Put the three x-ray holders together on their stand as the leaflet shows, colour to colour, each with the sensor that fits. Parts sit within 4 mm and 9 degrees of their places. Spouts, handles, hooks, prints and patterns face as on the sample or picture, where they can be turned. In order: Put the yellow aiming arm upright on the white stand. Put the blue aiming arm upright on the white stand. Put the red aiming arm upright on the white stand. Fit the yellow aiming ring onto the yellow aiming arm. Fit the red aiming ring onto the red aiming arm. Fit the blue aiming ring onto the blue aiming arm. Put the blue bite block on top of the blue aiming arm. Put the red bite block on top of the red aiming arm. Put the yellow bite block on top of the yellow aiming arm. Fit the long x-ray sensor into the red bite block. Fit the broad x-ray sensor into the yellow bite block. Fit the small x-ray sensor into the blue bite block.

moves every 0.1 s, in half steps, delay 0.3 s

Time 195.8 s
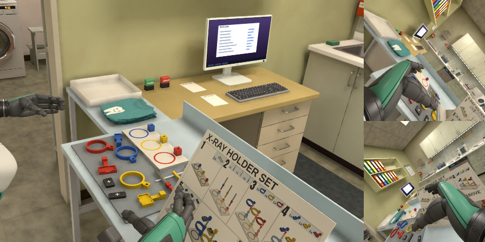C527 R495624394471516594590472533096t515488623i521606624m504606625r487607622l472604602e445693316 L401638524597509479480496402096t515512623i521394624m504394625r487393622l472396602e345715485

hold
R498494501e498492494 L498494501
R496480499e494474485 L498484499e498486499
R493464498501500498500e488454478 L496470499499500498500e496472495
R493454498e482440478 L494458500e496460493
R496448499e483432482 L496448499e493452498
R498444499e486428487 L498444499e492446502
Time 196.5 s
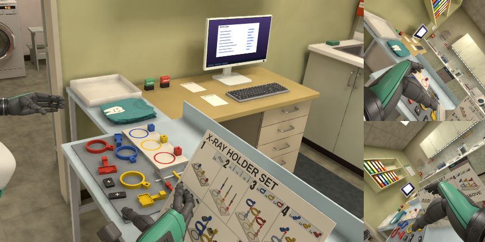C527 R494621394471516594590472533096t515488623i521606624m504606625r487607622l472604602e444691314 L401636524597509479480496402096t515512623i521394624m504394625r487393622l472396602e345714485

R500448500e485434492 L500448500e492450500
R502454499e486440494 L502456499500500500500e494454493
R502458499e486444495 L500458500e496458493
R502460499e486446495 L500458500e496458495
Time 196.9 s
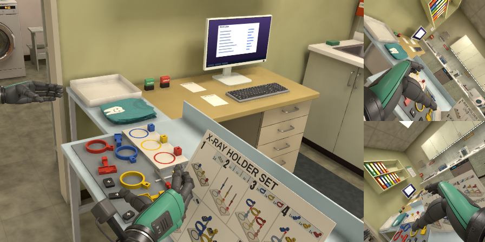C527 R493610394471516594590471533096t515488623i521606624m504606625r487607622l472604602e441677310 L400624524597508479480496402096t515512623i521394624m504394625r487393622l472396602e344704485

R500462500e484448496 L500460500e496458493
R500460500e487446497 L502460499e496456495
R501460502e487446497 L502458499e496456495
R502460501e489446499 L502458499e495456497
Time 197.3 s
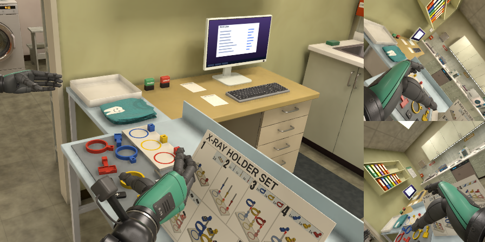C527 R494600394471516594590471533096t515488623i521606624m504606625r487607622l472604602e438665309 L400615524598508479480496402096t515512623i521394624m504394625r487393622l472396602e343694484

R502462499e489450499 L500462500501500502500e496458495
R502462499e489450499 L500462500e498458494
R502462501e489448499 L502460501e499458496
R502466501e489450497 L504464501e500460494
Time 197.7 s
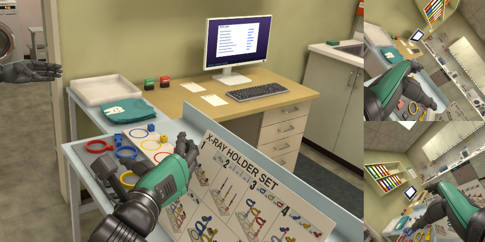C527 R494592394471516594590471533096t515488623i521606624m504606625r487607622l472604602e435654309 L401606524597508479480496402096t515512623i521394624m504394625r487393622l472396602e342685483

R504476499e486458495 L504474499e502466485
R504490499499500502500e491474496 L502486499e505480486
Re495490497 L502496499501500502500e505494495
hold
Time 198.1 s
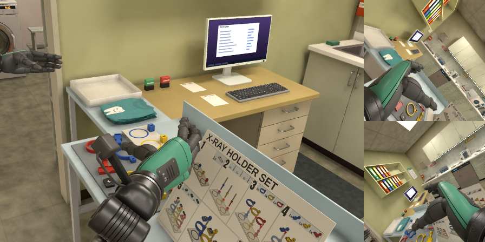C527 R494584394471516594590471533096t515488623i521606624m504606625r487607622l472604602e433643309 L401599524597509479479496402096t515512623i521394624m504394625r487393622l472396602e342676482

hold
hold
R498496501
B501503500
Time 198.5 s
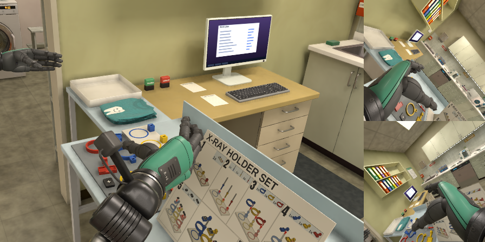C527 R495585394471516594590472533096t515488623i521606624m504606625r487607622l472604602e432640308 L401598524597510479480496402096t515512623i521394624m504394625r487393622l472396602e342674480

B505510501
B511520502
L503504510 B516530502
B521539503
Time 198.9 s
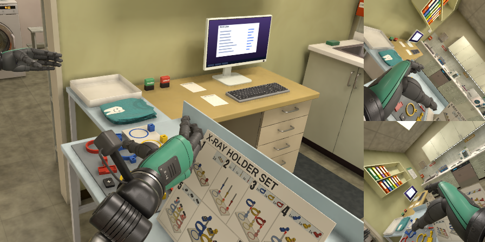C527 R495584394471516594590472533096t515488623i521606624m504606625r487607622l472604602e432640308 L401598524597510479480496402096t515512623i521394624m504394625r487393622l472396602e343673481

B525546504
B528552505
B530556504
B531559504
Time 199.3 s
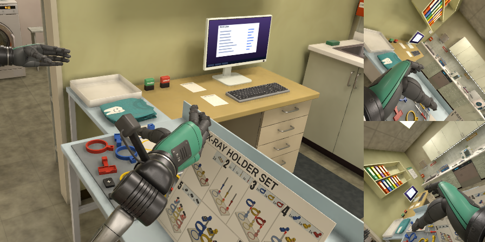C527 R500584410470516594590472534096t515488623i521606624m504606625r487607622l472604602e437640321 L405598539598510480480496402096t515512623i521394624m504394625r487393622l472396602e346674493

B532560505
B531560505
B530557505
B528553504
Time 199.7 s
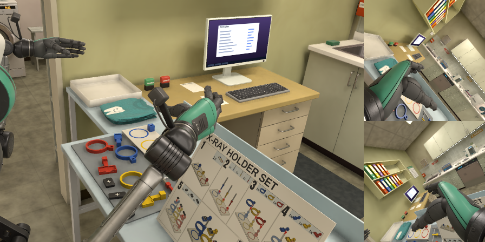C527 R508584438469516594589472535096t515488623i521606624m504606625r487607622l472604602e446640347 L412598566598510481482496402096t515512623i521394624m504394625r487393622l472396602e353673518

B525547504
B521540503
B517531503
B512522502
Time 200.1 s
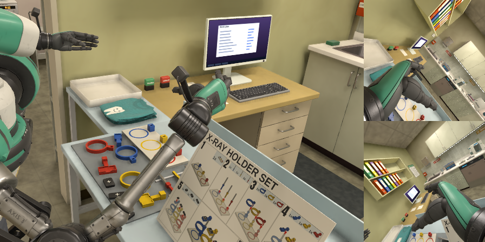C527 R516584466467517593589472536096t515488623i521606624m504606625r487607622l472604602e455640375 L418598593598510483483496402096t515512623i521394624m504394625r487393622l472396602e360673544

B506512501
hold
hold
hold
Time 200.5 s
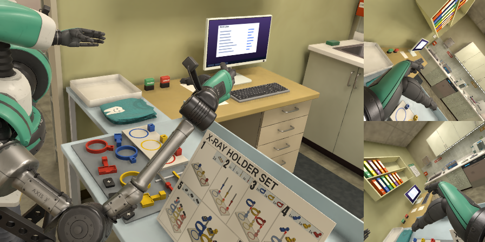C527 R520584481467517593589472537096t515488623i521606624m504606625r487607622l472604602e460640390 L421598606598510483484496401096t515512623i521394624m504394625r487393622l472396602e364673559

hold
hold
hold
hold
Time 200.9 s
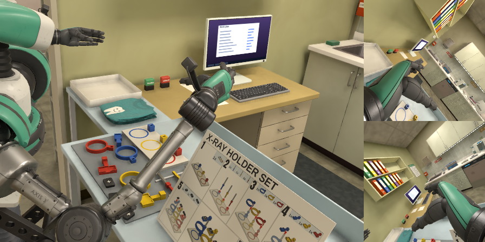C527 R519584479467516593589472537096t515488623i521606624m504606625r487607622l472604602e461640391 L421598605598509483484496401096t515512623i521394624m504394625r487393622l472396602e364673560

hold
hold
Li499500500m500507500r500502500
Li497500500m500533494r500520501l501508504
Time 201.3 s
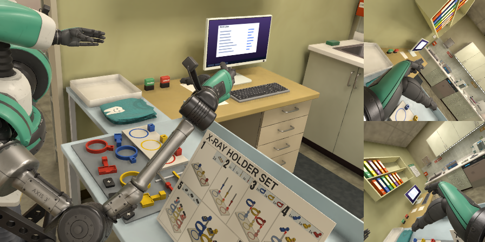C527 R520584480467517593589472537096t515488623i521606624m504606625r487607622l472604602e461640392 L421598606598510483484496401096t515512623i521394624m504394625r487393622l472396602e364673560

Li495500500m501555473r501551487l503537506
Lm502549457r502561457l507560486
Li497500500m502525462r502539448l506551460
Lm501507480r502513465l507523456
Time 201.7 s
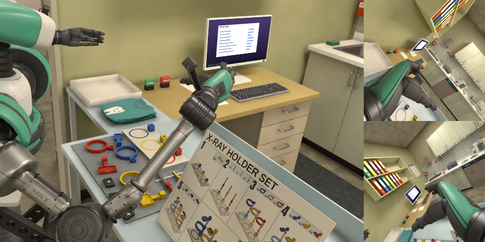C527 R520584480467517593589472537096t515488623i521606624m504606625r487607622l472604602e461640391 L421598606598510483484496401090t515512623i519394624m504419622r488408622l473402605e364673560

Lm500502493r501501488l501504475
Lm500500495r500500498
L502502501t500498501i500507502m500500496r500499496l500499495
L514508505504502505500t500492501i500512501
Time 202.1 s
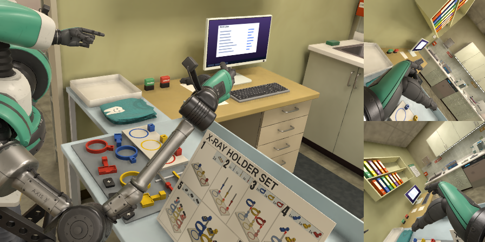C527 R520584480467516593589472537096t515488623i521606624m504606625r487607622l472604602e461640391 L421598606598510483484496401071t515512623i515395624m506456579r490460570l479462566e364673560

L529516509509504510500t500488501i500515501l500500498
L553524510512508515500t500487501i500511500
L572530511515508519500i500511500
L589530507516508520500i500512500
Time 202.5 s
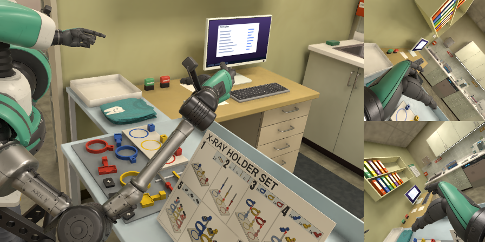C527 R520584480467516593589472537096t515488623i521606624m504606625r487607622l472604602e461640391 L423599606598512483483497402062t515508624i515405626m506456574r490460566l479461560e364673560

L599530498516508520500t500497498i500511500
L605528488516508520500t500492499i500512500
L606526477516508520500t500489500i500512500
L604524465515508519500t500488500i500506500
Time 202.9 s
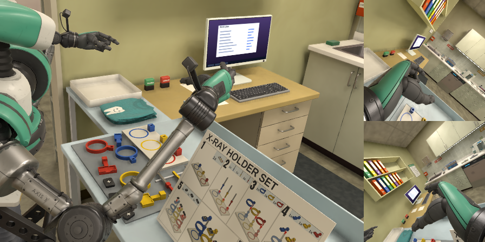C527 R520584480467517593589472537096t515488623i521606624m504606625r487607622l472604602e461640391 L439606608594527479476505403043t515496625i515421626m506457574r490460566l479461560e362671563

L599522454515508517500t500489500i500505500
L594520441515508517500t500490500e515462548
L587520432515506517500t500490500e518456551
L581520424515506517500t500491498i501511497m500500499r500500499l500500499e526452551
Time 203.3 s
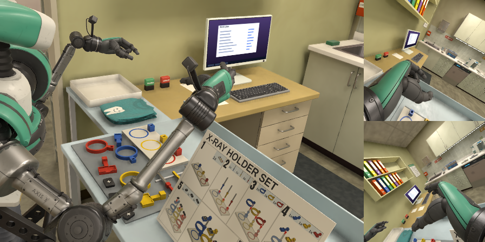C527 R520584480467517593589472537096t515488623i521606624m504606625r487607622l472604602e461640391 L460612602587542477469512406024t515484624i515432626m506457574r490460566l479461560e364666571

L574520415512508515500t500499500i500501500m500499500r499500500l500500499e537448550
L566520409513508517500t500498499i500502499m500500501
L559522405515508517500t501485496i502512496m500500498r500500498l500499499
L550524403515508519500t499499501i499497501m500501500r501500500l500500501
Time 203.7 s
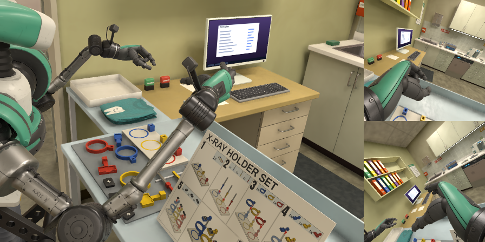C527 R520584480467517593589472537096t515488623i521606624m504606625r487607622l472604602e461640391 L478617588580555477462518409008t515472624i516440624m506457574r490460566l479461559e368657582

L541526400515510519500t499504502m500500501r500500501
L530528396516510520500i498490502
L519532395517512522500
L509536398519512524500
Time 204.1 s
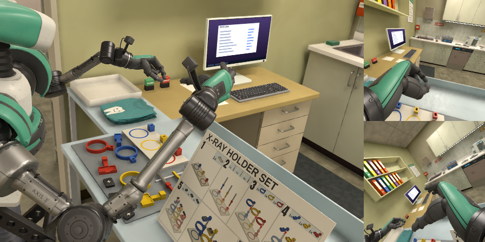C527 R520584480467517593589472537096t515488623i521606624m504606625r487607622l472604602e461640391 L489623569571567480455522413003t515467623i516441625m506457573r490460565l478461559e379645591

L502540402521512525500
L498544409521514525500
L500550417522514527500
L519554424522512527500
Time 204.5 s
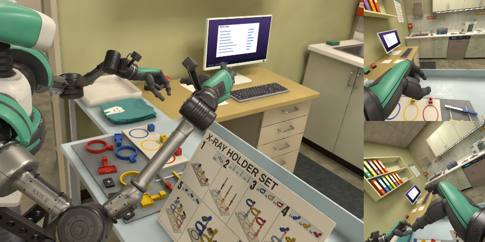C527 R520584480467517593589472537096t515488623i521606624m504606625r487607622l472604602e461640392 L492631548558580485445525420011t515472625i515435625m506456575r490460566l478461560e398645588

L541556431520512528500
L557560435520512526500e568496444
L559564436519512524500e561494444
L558568438519512524500
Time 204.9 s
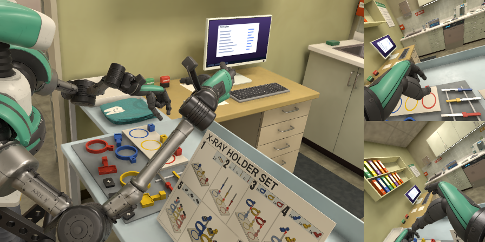C527 R519584480467517593589472537096t515488623i521606624m504606625r487607622l472604602e461640391 L494642531540591494434525430011t515472625i515435625m506456575r490460566l478461560e413647578

L555574443518512522500
L552582448518510520500
L546590454516510520500
L534588466513508517500
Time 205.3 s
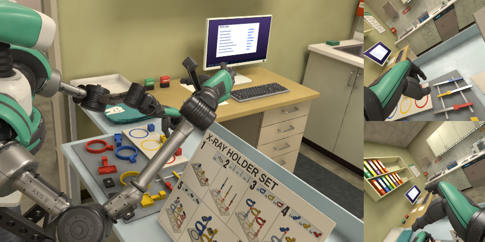C527 R520584480467517593589472537096t515488623i521606624m504606625r487607622l472604602e461640391 L506656518522597505424521439011t515472625i515435625m506456575r490460566l478461560e427646566

L523580477510508514500e511506466
L513566488507506511500e505506480
L507548496506504507500e501506487
L501528498e498506494
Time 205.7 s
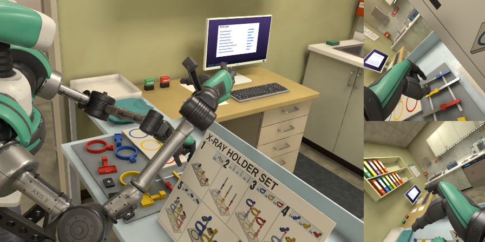C527 R520584480467516593589472537096t515488623i521606624m504606625r487607622l472604602e461640391 L514674510509598516417516446011t515472625i515435625m506456575r490460566l478461560e434647553

hold
hold
hold
hold
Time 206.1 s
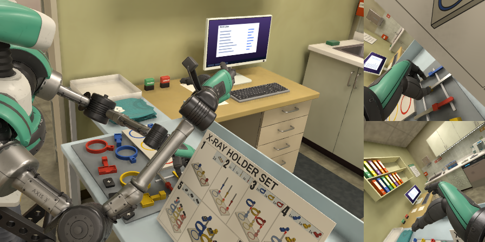C527 R520584480467517593589472537096t515488623i521606624m504606625r487607622l472604602e461640391 L515683509505598520415514449011t515472625i515435625m506456575r490460566l478461560e435648550

hold
Le490522486
Le477544471
L498502499e472554460
Le471550454
L499500498e472546450
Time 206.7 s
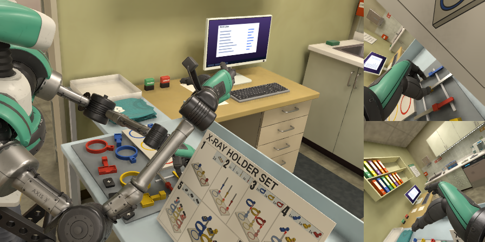C527 R520584480467516593589472537096t515488623i521606624m504606625r487607622l472604602e461640391 L515683509505598519415515449011t515472625i515435625m506456575r490460566l478461560e434650549

Le472538450
L498502501
hold
hold
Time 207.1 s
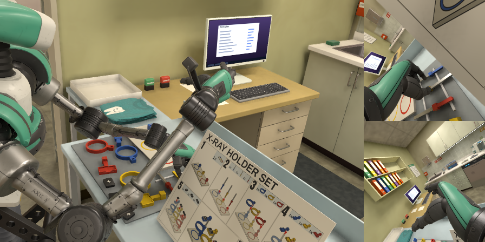C527 R520584480467516593589472537096t515488623i521606624m504606625r487607622l472604602e461640391 L515683509505598519415514449011t515472625i515435625m506456575r490460566l478461560e428660540

hold
hold
L500508500
L501520502
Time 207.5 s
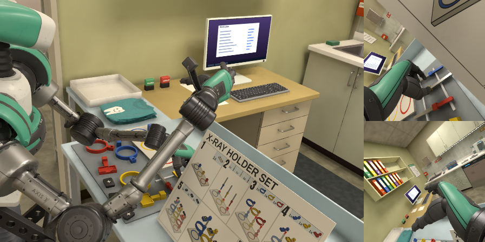C527 R520584480467517593589472537096t515488623i521606624m504606625r487607622l472604602e461640391 L515683509505598519415514449011t515472625i515435625m506456575r490460566l478461560e426663536

L501532504498498501500
L501538504
L501536502
L500528500499500498500
L500518500
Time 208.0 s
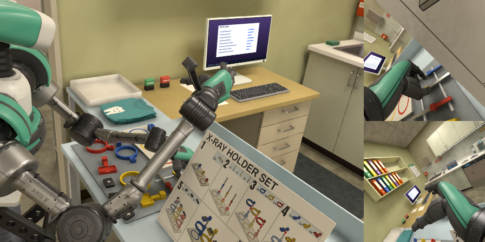C527 R520584480467516593589472537096t515488623i521606624m504606625r487607622l472604602e461640391 L515687510505598519416514448011t515472625i515435625m506456575r490460566l478461560e425664536

L498512501
L498506501
hold
hold
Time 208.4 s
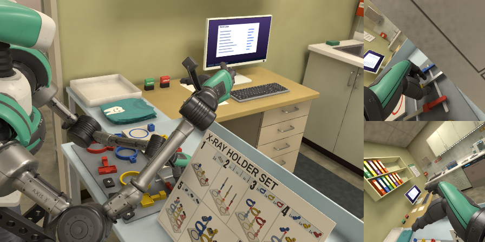C527 R520584480467516593589472537096t515488623i521606624m504606625r487607622l472604602e461640391 L516693510505598518416514448011t515472625i515435625m506456575r490460566l478461560e423665536

Lt500495500i500502500
Lt500493500i500505500
hold
Lt500494500i500505500
Lt500495500i500505500
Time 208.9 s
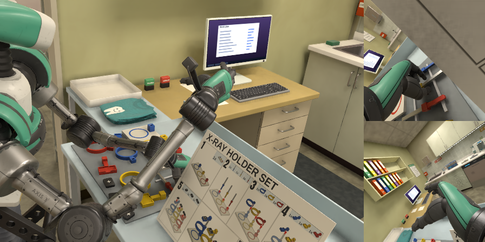C527 R520584480467516593589472537096t515488623i521606624m504606625r487607622l472604602e461640391 L516694510505598518416514448010t515471625i515435625m506456575r490460566l478461560e423666536

Lt500494500i500505500
Lt500498499i500501499
Lt501494498i501505498m500500499r500500499l501500499
Lt502490496i502510496m500500497r500500497l501500497
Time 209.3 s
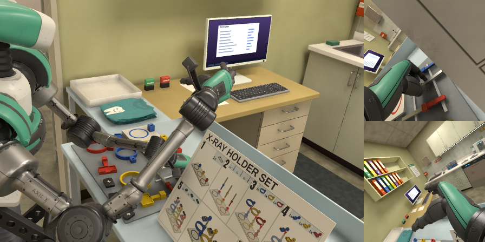C527 R520584480467516593589472537096t515488623i521606624m504606625r487607622l472604602e461640391 L516694510505598518416514448000t515463625i516441626m506456575r490460566l478461560e423666536

Lt501488496i502512496
Lm500500497r500500497l501500497
Lm500500497r500500497l501500497
Lm500500497
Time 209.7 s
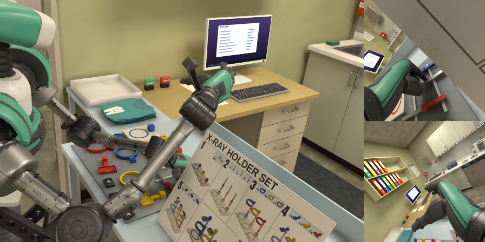C527 R520584480467516593589472537096t515488623i521606624m504606625r487607622l472604602e461640391 L516694510505598518416514448000t515462624i516442625m506456574r490460565l479461559e423666536

Lm500500497r500500497l500500498
hold
L500496500m500500497r500499497l500499498
L500478500
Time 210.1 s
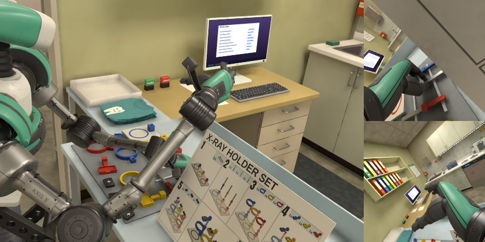C527 R520584480467516593589472537096t515488623i521606624m504606625r487607622l472604602e461640391 L516694510505598518416514448000t515461624i516443625m506456569r490460561l479461555e423666536

L499456502498500499500m500500497r500499498l500499498
L495438512490498492500
L492432525480498487500t502489496m500500497r500499499l500499499
L484434542472500483500e477504558
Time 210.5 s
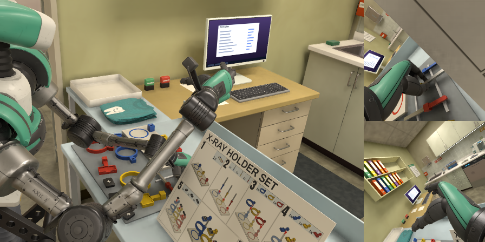C527 R520584480467516593589472537096t515488623i521606624m504606625r487607622l472604602e461640391 L516691510506598518416514448000t515461624i516443625m506456566r490459558l479460553e423666536

L480438555468500482500e466504574
L478448564468500480500t501489496m500499499r499499499l500499499e454510567
L478458564468498480500e442518553
L476466565467498478500
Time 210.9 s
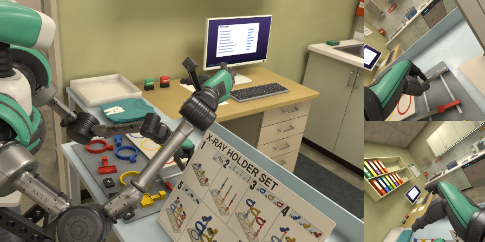C527 R520584480467516593589472537096t515488623i521606624m504606625r487607622l472604602e461640392 L514678516516599503418515445000t515461624i516443625m506456563r490458557l478459551e421666543

L477470567467500478500
L477474567468500480500
L477478567466498480500
L477482567465498479500
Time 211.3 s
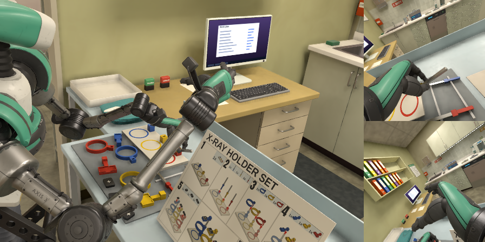C527 R520584480467516593589472537096t515488623i521606624m504606625r487607622l472604602e461640392 L509669528531593480420514441000t515462624i516443625m507455562r490458556l478458551e409669555

L477486567467500478500
L477488567467500478500
L477490568468498480500
L477492568468498480500
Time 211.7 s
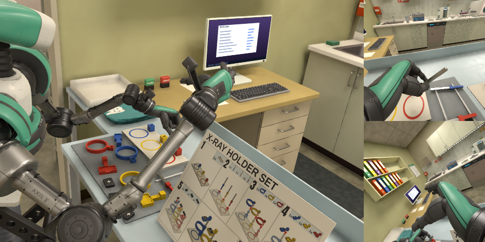C527 R520584480467516593589472537096t515488623i521606624m504606625r487607622l472604602e461640391 L505664541544580458422511438000t515462624i516443625m507455562r489458556l478458551e394672561

L477494568467498478500
L475496569467500478500
L476498571468500480500
L476502573468498480500
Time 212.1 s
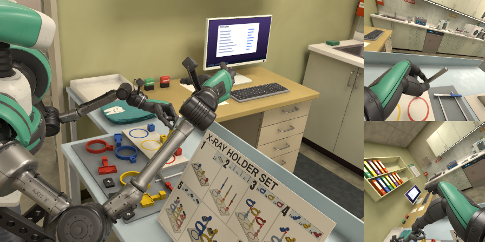C527 R520584480467516593589472537096t515488623i521606624m504606625r487607622l472604602e461640391 L501661555555560442424508436000t515461624i516443625m507455562r489458556l478458551e380673563

L476506573467498478500
L477510568469498479500
L480514562472500483500
L485520544478500487500
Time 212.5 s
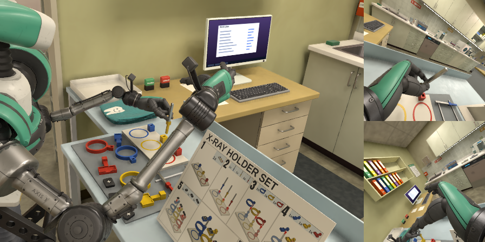C527 R520584480467517593589472537096t515488623i521606624m504606625r487607622l472604602e461640391 L496660569562536431425504434000t515461624i516443625m507455562r489458556l478458551e371672564

L490522525485500490500
L496514509
L501504502498500499500
L499498498
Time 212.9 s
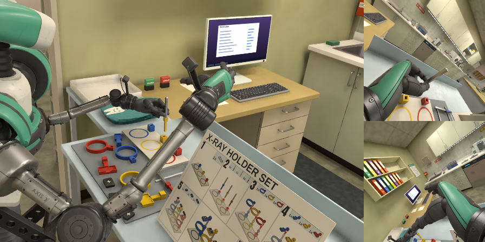C527 R520584480467517593589472537096t515488623i521606624m504606625r487607622l472604602e461640391 L492663580565516426425500434000t515461624i516443625m507455562r489458556l478458551e369674561

hold
hold
L499500498497500505500
L499502498496500509500
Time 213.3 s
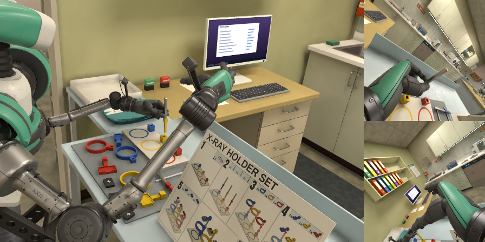C527 R520584480467517593589472537096t515488623i521606624m504606625r487607622l472604602e461640391 L492664581566513426425500434000t515461624i516443625m507455562r489458556l478458551e370675559

L499506498498502507500
L499512498
L500514500
L500514500
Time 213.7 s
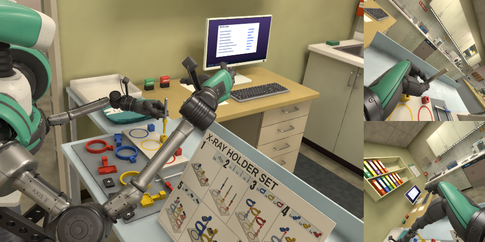C527 R520584480467516593589472537096t515488623i521606624m504606625r487607622l472604602e461640391 L492664581565515425425496434000t515461624i516443625m507455562r489458556l478458551e369674560

L500516500
L499518498
L498520499
L498522501
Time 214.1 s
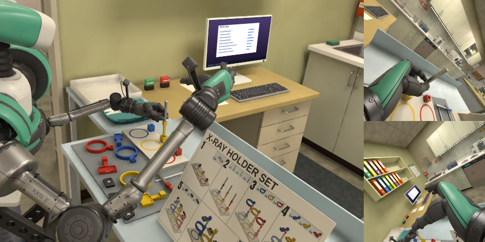C527 R520584480467516593589472537096t515488623i521606624m504606625r487607622l472604602e461640391 L492667581565515425425496434000t515461624i516443625m507455562r489458556l478458551e370674560

L500522500
L500516500t503489496r500499500
L500510500
L500506500
